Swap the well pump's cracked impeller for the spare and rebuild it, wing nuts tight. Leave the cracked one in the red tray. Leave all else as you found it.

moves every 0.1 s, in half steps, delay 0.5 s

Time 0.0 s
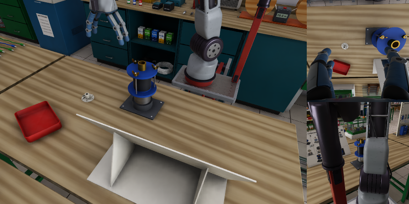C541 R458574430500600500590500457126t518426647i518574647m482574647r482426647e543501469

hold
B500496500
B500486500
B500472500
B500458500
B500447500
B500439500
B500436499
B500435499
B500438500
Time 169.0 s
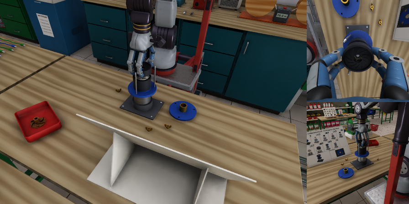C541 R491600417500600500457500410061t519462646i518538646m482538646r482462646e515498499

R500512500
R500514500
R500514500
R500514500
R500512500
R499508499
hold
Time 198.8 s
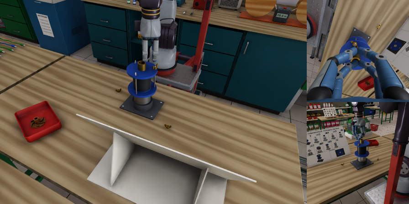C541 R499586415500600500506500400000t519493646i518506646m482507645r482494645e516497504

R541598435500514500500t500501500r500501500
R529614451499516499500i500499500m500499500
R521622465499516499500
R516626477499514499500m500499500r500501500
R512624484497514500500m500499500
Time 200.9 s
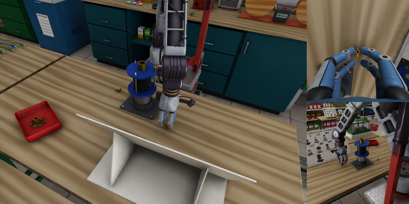C541 R518642384500600500470500405011t519487647i518514647m482514647r482486646e517512451

Rt500502500i500497500m500494500r500505500
Ri500499499r500505500
Rt500507497i500491496m500494497r500506497
Rt500516492i500478489m500481489r500518490
Rt500524486i500467480m500471480r500529481
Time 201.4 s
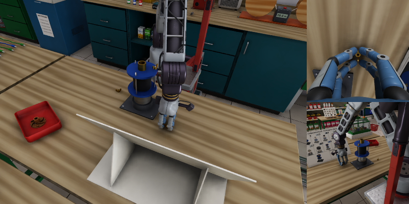C541 R518646384500600501470501405002t519492647i518510647m482510647r482489647e517514448

Rt500525484i500464476m500469478r500531479
R501492499t500525485i500465477
R501484499500498500500
R500472500499488499500t500524486m500470480
R499464501500474500500
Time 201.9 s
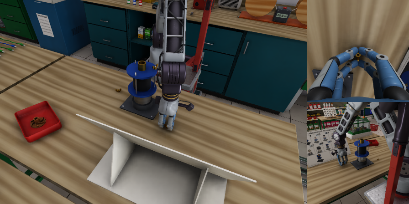C541 R518646384500600501470500405000t519494647i518508647m482505646r482494646e517514448

R497448500500462500500
R497430500500456500500
R494406503500454500500
R490390505500454500500
R483382506500454500500
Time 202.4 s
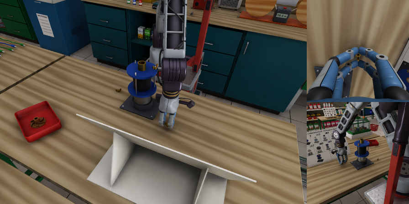C541 R518642384500600500475500403000t519495646i518508647m482504645r482495645e517513450

R476382511501454501500
R468384514501454501500
R458388519501454501500
R443398524500454500500
R431412531500454500500
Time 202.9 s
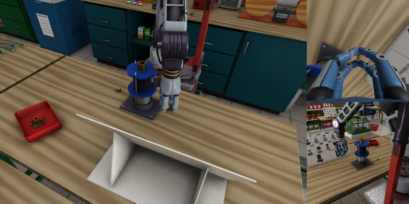C541 R517620385500600500515500401000t519495646i518508647m482504645r482495645e516506462

R415436539501454501500
R407460542501452501500
R415490539501452501500
R433512531501454501500
R457524520501456501500
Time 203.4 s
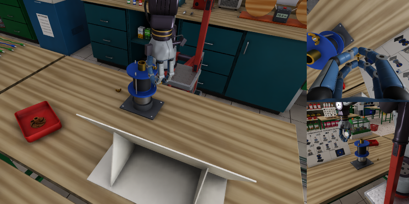C541 R508594389500600499550499413000t519495646i518508647m482504645r482495645e514501479

R474526511501462501500
R490518505501476501500
hold
hold
R505502507
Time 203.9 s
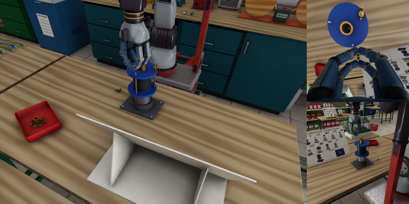C541 R486586399500600500583500444000t519495646i518508647m482504645r482495645e511499487

R506504514
R508508518
R508510515
R506510511
R503512506
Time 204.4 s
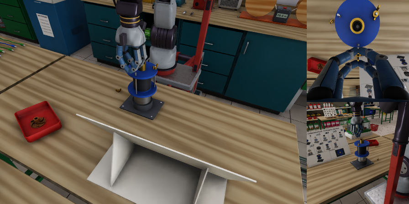C541 R484589400500600500590500457000t519495646i518508647m482504645r482495645e511499486

R500512503
R500510500
R500508500
R499508499
R500506500
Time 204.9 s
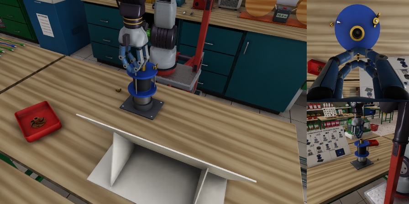C541 R485591404500600500590500457000t519495646i518508647m482504645r482495645e512499489

R500506500
hold
hold
hold
R500504500t499522487i500467479m500472482r500528482
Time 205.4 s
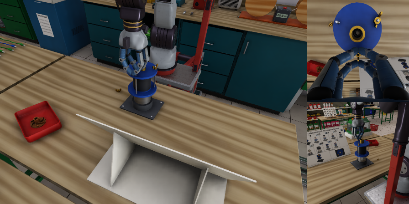C541 R485594404500600500590500457000t519495646i518508647m482504645r482495645e511499488

R500510500t500515492i500476487m500480489r500520489
Rt500505498i500491497m500493497r500507497
Rt501500500i500500501m500499500r500501500
Rt500500499i500501500m500500499r500499500
Rt500500499m500500499
Rt500500499i500500499m500500499r500500499
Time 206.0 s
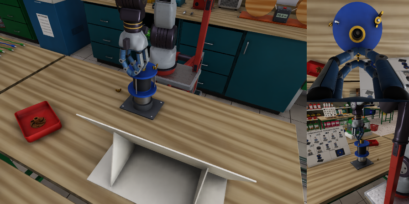C541 R485594404500600500590500457000t519495646i518508647m482504645r482495645e511499488

Rt500498499i500502499m500502499r500498499
Rt500494500i500505499m500505500r500495500
Rt500494500m500505501r500495501
Ri500502500m500505501
R500498500t500499500m500503501
R500482500
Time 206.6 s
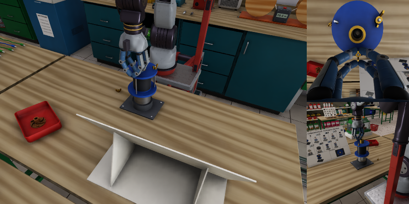C541 R485596404500600500590500457002t519492646i518510647m482507646r482492646e511499488

R503466497496500502500t500501500i500499500m500499500r500501500
R518470481478500509500t500504500i500495500m500496500r500504500
R533484467463500517500t500504500
R529502475471498514500t500504500i500495500m500496500r500504500
R514516488t500504500i500495500m500496500r500504500
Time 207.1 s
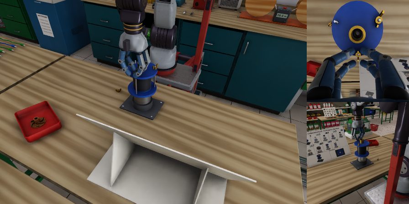C541 R485595404500600500590500457012t519486646i518514647m482513646r482487646e511499488

R503520497497500500500t500504500i500495500m500496500r500504500
R499516499t500504500m500496500r500504500
R484510494t500503499i500494498m500495498r500505498
R471504487t500504498i500493497m500494497r500506497
R456500498r500506497
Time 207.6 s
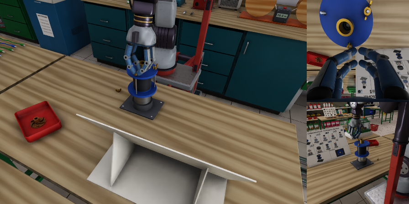C541 R490591398491598482590500457002t519491646i518509647m482509646r482492646e515498496

R448500515m500494498r500506498
R453502530
R471502541
R499500537m500495498r500505498
R520500529
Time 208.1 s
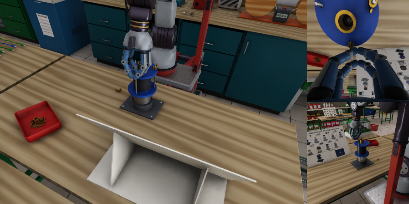C541 R487594397491598481590500457000t519494647i518506647m482506646r482494646e514498494

R543502512
R554502495i500495498
R553504475t500504498i500497498
R541504464
R517502461t500503498
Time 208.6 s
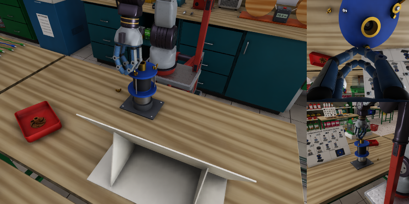C541 R479594404492598481590499457000t519494646i518506647m482506647r482494647e514498498

R492498468t499505498i500493497m500493497r500507497
R467500480t499509496i500487494m500487493r500513493
R452500496t499507497i500490495m500489494r500511494
R447502516t500501499i500496498m500496498r500504498
R452502532t500499500i500496498m500497498r500503498
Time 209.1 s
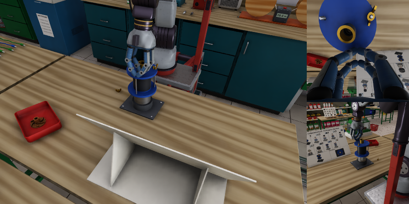C541 R490594400491598482590500457000t519493646i518505646m482506647r482494647e515498498

R473502541
R497500538
R524500527
R542502514
R553502492
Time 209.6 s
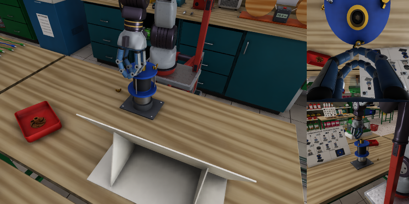C541 R482594398492598481590499457000t519495645i518507647m482506646r482494646e513498494

R553502475m500497499
R538504464r500503499
R517502461
R489500468t500504498i500495498m500494498r500506498
R467500480t499508496i500489495m500488494r500512494
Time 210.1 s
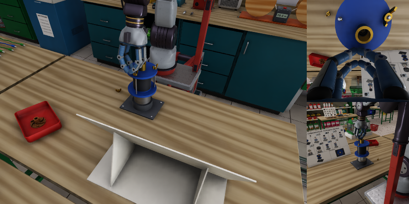C541 R484594405491598481590500457000t519492646i518504645m482507646r482494646e515498500

R449500499t499510495i500486492m500485492r500515492
R446500518t499502498i500495497m500495497r500505497
R455502532t500498500i500498499m500498499r500502499
R473502541m500498499r500501499
R502500537m500498499r500502499
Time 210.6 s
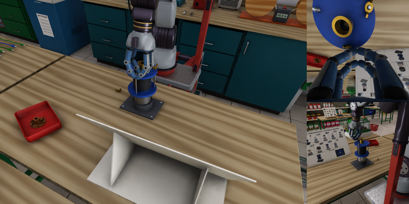C541 R488594397491598482590500457000t519493645i518505646m482506646r482494646e514498495

R524500527t500504498i500491496m500492496r500508496
R544502508m500493496r500508496
R553502492t500501500i500499500m500498499r500502499
R550502475i500501501
R537502463
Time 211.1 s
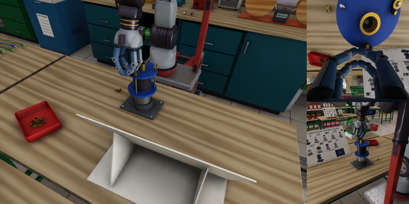C541 R479595402492598481590499457000t519493645i518507646m482507645r482494646e513498496

R512502460t500496501i500505502m500504502r500496502
R489500468t499499500i500506501m500502501r500498501
R464500483i500505501m500501501r500499501
R450500498m500499500r500501500
R447502519t500499502i500502500m500498500r500502500
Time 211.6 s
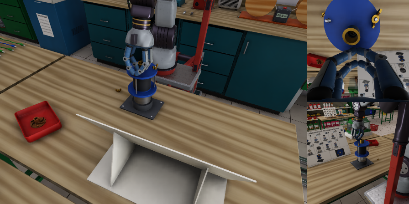C541 R488594403491598481590500457000t519491645i518504645m482507645r482493645e515498500

R453502533i500501500m500497500r500502500
R476500541t500498502r500502500
R500500535t500503500r500502500
R528502529t500502500m500500499r500500499
R544502511t500503498i500491496m500494497r500506497
